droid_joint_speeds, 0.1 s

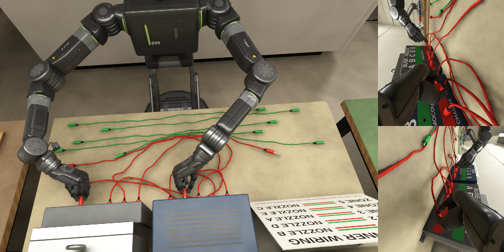R joints 78 47 -68 58 118 -52 -115, 690 -318 57, 71 3 -70, -4 100 0, 3, tips 16 34 124, 17 59 126, 6 45 62, -10 43 56, -22 43 51. L joints 84 26 -81 70 88 -36 -70, 690 45 56, 70 -3 -71, 5 100 0, 3, tips 17 -35 124, 16 -60 126, 7 -45 62, -10 -43 55, -22 -42 50. Torso joints 246. Base. Camera 881 63 887, -47 1 -88, 6 100 -2

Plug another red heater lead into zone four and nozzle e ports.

[0.02, -0.05, 0.00, -0.07, -0.01, -0.02, -0.01, 1.00, 0.000, 0.000, 0.000, 0.000, 0.000, 0.000, 0.000, 0.000, 0.000, 0.000, 0.000, 0.000, 0.000, 0.000, 0.000, 0.01, -0.05, 0.01, -0.07, 0.03, -0.02, -0.04, 1.00, 0.000, 0.000, 0.000, 0.000, 0.000, 0.000, 0.000, 0.000, 0.000, 0.000, 0.000, 0.000, 0.000, 0.000, 0.000, 0.000, 0.000, 0.000, 0.00]
